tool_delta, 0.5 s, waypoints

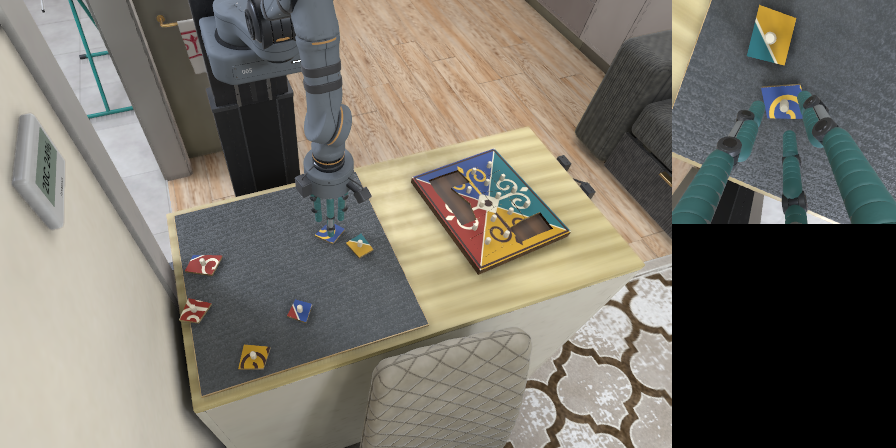R -13 860 641, 1 100 0, 6 0 -100, 44. Base. Camera 921, 0 81 59, 100 0 0

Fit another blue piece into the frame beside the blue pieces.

R500501517500499500482 B500500500
